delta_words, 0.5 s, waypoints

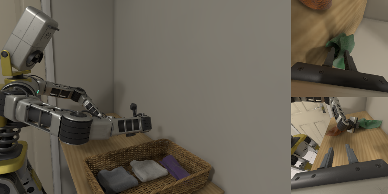R -117 347 895, -58 37 73, 78 0 62, 36. L -203 493 1279, 17 47 87, 9 -88 46, 27. Base. Camera 532, 1 21 98, 100 -4 0

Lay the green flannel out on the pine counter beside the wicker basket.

R right 0 L right 2 down 2 away 7 tipaway 0 close 27 B500500500
